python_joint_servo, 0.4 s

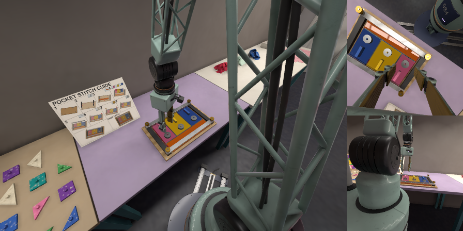R joints -15 20 138 0 22 145, 500 127 145, 1 0 -100, -77 63 -1, 69. Torso joints 37. Base. Head -13 48. Camera 57 192 705, 66 -15 -74, -23 -97 0
arm.servo_j([-0.266, 0.347, 2.402, -0.006, 0.386, 2.528])
arm.gripper.move(0.069)
torso.move(0.037)
base.move(0.000, 0.000, 0.000)
head.move(-0.230, 0.832)

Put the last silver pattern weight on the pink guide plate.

arm.servo_j([-0.266, 0.262, 2.351, 0.001, 0.531, 2.521])
arm.gripper.move(0.110)
